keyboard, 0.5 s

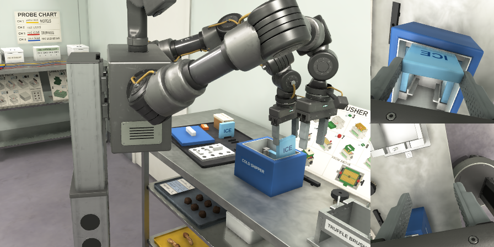R 347 373 962, 0 100 0, -85 0 -53, 56. L 355 468 1240, 11 99 7, -84 13 -53, 77. Base. Camera 666, 1 32 95, 100 -3 0

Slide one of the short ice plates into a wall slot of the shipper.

L> a3 f24 s2 j1 x10
